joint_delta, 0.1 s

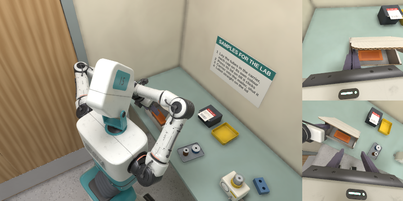R joints 137 -2 -96 103 -69 85 97, 355 54 251, 43 -11 -89, 3 -99 13, 70. L joints 118 63 -123 130 -123 53 72, 506 216 116, 62 -16 -76, -16 -98 7, 2. Torso joints 316. Base. Camera -240 -553 1196, 49 50 -71, 72 -70 0

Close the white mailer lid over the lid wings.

R458495530403530544303515 L499497500497503501500498 B500500500
